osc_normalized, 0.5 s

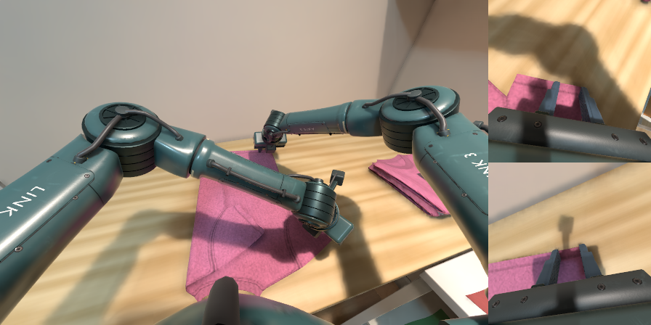R 698 -148 797, 58 -1 -82, -1 -100 1, 34. L 348 -244 797, 29 -50 -82, -86 -51 1, 35. Base. Camera 113 -7 1204, 78 -7 -62, -9 -100 0

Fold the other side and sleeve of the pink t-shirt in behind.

[-0.004, 0.013, 0.000, 0.005, 0.001, -0.003, 0.58, 0.001, 0.008, 0.005, -0.004, -0.003, 0.000, 0.57, 0.000, 0.000, 0.000]
